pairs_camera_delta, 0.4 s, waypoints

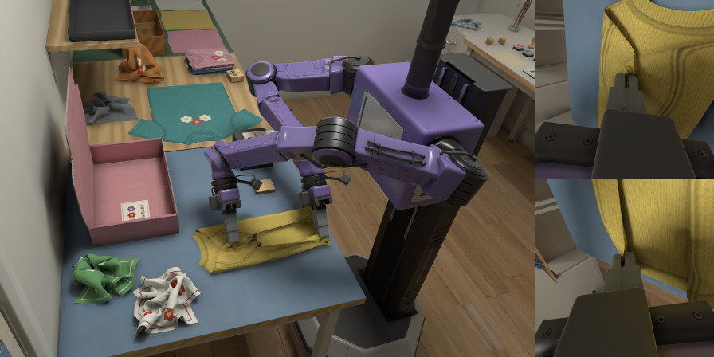R 146 144 1197, 15 99 -6, -25 10 96, 3. L -89 152 1149, 15 99 -7, -25 11 96, 3. Base. Camera 896, 7 -76 -64

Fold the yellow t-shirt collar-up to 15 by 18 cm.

R: position x=+0 y=+0 z=+0 rotation rx=-0.1 ry=+0.0 rz=-0.1 grip=-3 | L: position x=-3 y=-6 z=+7 rotation rx=-0.1 ry=+0.0 rz=+0.0 grip=-3 | base forward=+0 left=+0 turn_left=+0.0
